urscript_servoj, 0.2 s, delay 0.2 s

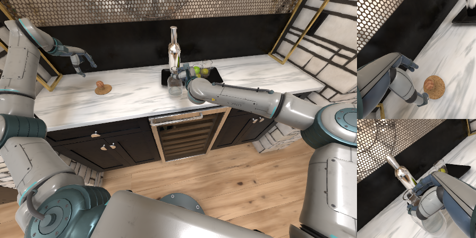R joints 109 19 72 95 12 49 -22, 643 160 156, 37 87 -31, 92 -39 0, 36, tips 16 22 122, 24 73 123, 7 74 123, -7 29 65, -17 31 57. L joints 95 73 115 55 58 91 135, 570 610 152, 6 0 -100, -100 -5 -6, 70, tips 15 -5 122, 24 -90 123, 7 -90 123, -8 -32 78, -18 -32 70. Torso joints 744. Camera 123 19 478, 60 15 -79, 24 -97 0
servoj([1.8974, 0.3316, 1.2652, 1.6562, 0.2145, 0.8504, -0.3802]) # right
rq_move(155) # right
set_thumb([0.016, 0.022, 0.122]) # right
set_index([0.024, 0.073, 0.123]) # right
set_middle([0.007, 0.074, 0.123]) # right
set_ring([-0.007, 0.029, 0.065]) # right
set_little([-0.017, 0.031, 0.057]) # right
servoj([1.6649, 1.2780, 1.9991, 0.9535, 1.0208, 1.5925, 2.3616]) # left
rq_move(63) # left
set_thumb([0.015, -0.005, 0.122]) # left
set_index([0.024, -0.090, 0.123]) # left
set_middle([0.007, -0.090, 0.123]) # left
set_ring([-0.008, -0.032, 0.078]) # left
set_little([-0.018, -0.032, 0.070]) # left
set_torso([0.744])

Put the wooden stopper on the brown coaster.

servoj([1.9323, 0.4859, 1.2532, 1.8164, 0.1976, 0.8566, -0.3840]) # right
rq_move(47) # right
set_thumb([0.015, 0.002, 0.122]) # right
set_index([0.024, 0.092, 0.122]) # right
set_middle([0.007, 0.093, 0.123]) # right
set_ring([-0.008, 0.030, 0.075]) # right
set_little([-0.017, 0.031, 0.064]) # right
servoj([1.6644, 1.2786, 1.9990, 0.9553, 1.0210, 1.5915, 2.3632]) # left
rq_move(61) # left
set_middle([0.007, -0.091, 0.123]) # left
